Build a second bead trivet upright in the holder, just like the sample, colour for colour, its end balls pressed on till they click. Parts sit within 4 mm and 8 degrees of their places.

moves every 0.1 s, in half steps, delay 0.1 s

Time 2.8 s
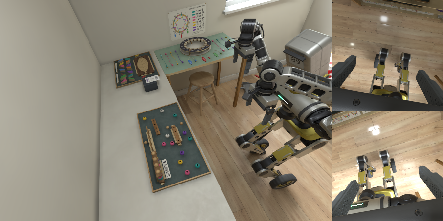C546 R583642453500600500479500598110e614618510 L577648371500600500479500598110e638613338

hold
R500496500 L500496500
R500486500e500486500 L500486500e500486500
R500474500e500472500 L500474500e500472500
R500462500e500462500 L500462500e500462500
R500452500e501458497 L500452500e498460501
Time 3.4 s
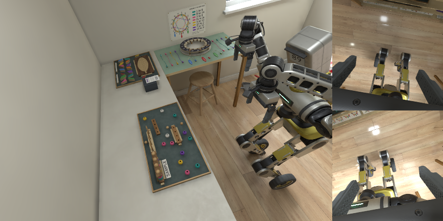C546 R583638453500600500479500598110e614615510 L577644371500600500479500598110e638610338

R500448500e499456496 L500448500e498458504
R500454500e499458498 L500454500e499458503
R500460500e500458500 L500460500e500458500
R500460500e500458500 L500460500e500458500
R500458500e500458500 L500458500e500458500
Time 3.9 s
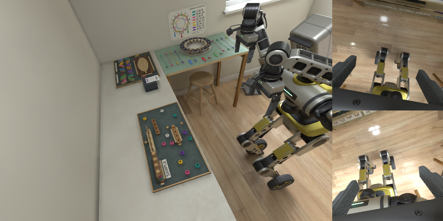C546 R583627453500600500479500598110e614604510 L577632371500600500479500598110e637599338

R500458500e500458500 L500458500e500458500
R500460500e500458500 L500460500e500458500
R500462500e498460501 L500462500e499460498
R500460500e498460501 L500460500e500460500
R500460500e500460500 L500460500e500460500
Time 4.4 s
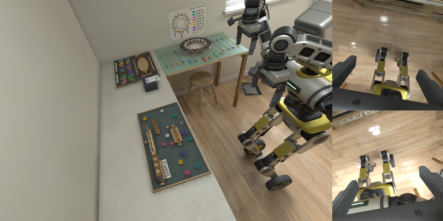C546 R583615453500600500479500598110e614592510 L577620371500600500479500598110e637588338

R500460500e500460500 L500460500e500460500
R500462500e501460502 L500462500e500460500
R500470500e501462504 L500470500e502460496
R500482500e501472504 L500482500e502470496
hold
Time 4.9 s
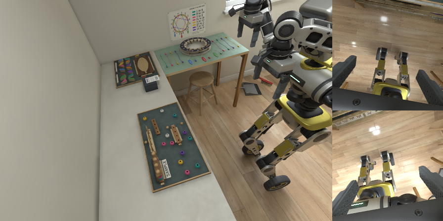C546 R583605453500600500479500598110e614582510 L577611371500600500479500598110e638577338

hold
hold
hold
hold
R500500500 B502500503
B509500512
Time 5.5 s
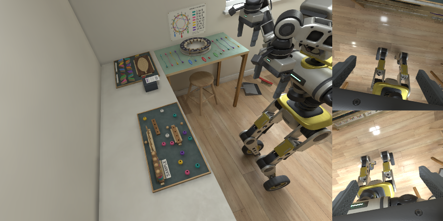C546 R583605453500600500479500598110e614580510 L577611371500600500479500598110e638576338

B520500526
B532501540
R495502496 L495502496 B542502553
L498502497 B550503563
R498500497 B554504569
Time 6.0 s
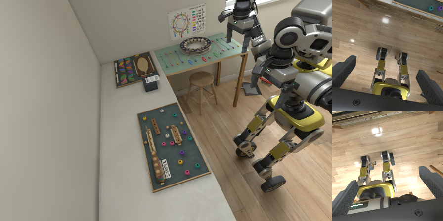C546 R565605437500600500466500594110e592580501 L570611355500600500466500594110e635576332

L501500497 B557504573
B557504574
B555503571
B551503565
B544503557
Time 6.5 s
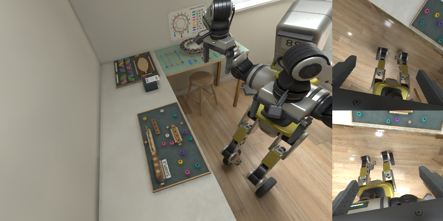C546 R536605400500600500442500582110e546580469 L563611323500600500442500582110e632576318

B536502546
B525501533
L501498504 B514500519
R503498505
R503498505 L501498504
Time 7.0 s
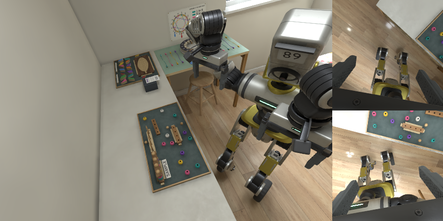C546 R526605380500600500432500573110e523580446 L563611306500600500432500573110e632576309

hold
hold
hold
hold
hold
R492500498500508500500e491506497
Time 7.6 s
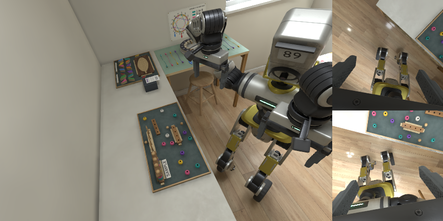C546 R527605381500600500432500574110e524580446 L563611307500600500432500574110e632576309

R480500499500518500500e484510494
R462506497500534500500
R446514496500548500460
R431538494500558500460e470524501
R419566495500560500460
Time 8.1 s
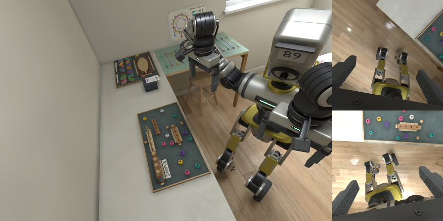C546 R519606380500600500451500587101e521582445 L563611307500600500432500574110e632576309

R413588494500558500460e452546508
R416594494499556503462e455546509
R419598495499556503500e464542508
R421598494500556500500e465544502
R419600495500556500500e463548499
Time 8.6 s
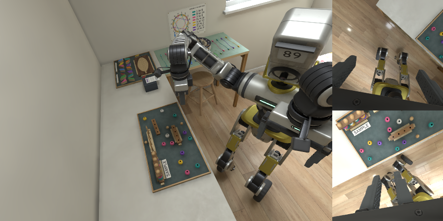C546 R497628378500600500504500600024e509593447 L563611307500600500432500574110e632576309

R418600493498556501500
R419598495498556501500e467546491
R419596495500556500500e464556486
R419598492500554500500e466556482
R419600492499554503500e470554477
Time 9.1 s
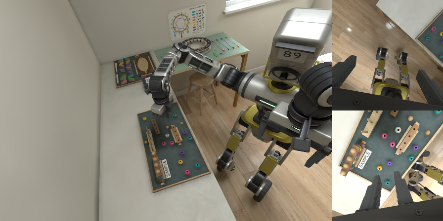C546 R478653377500600500549499587024e500606444 L563611307500600500432500574110e632576309

R421598494499556503500e474552472
R421598494498556501500e477546467
R428600494498556501500e481540462
R438596494498552501500e482546464
R457574493498538501500e486544473
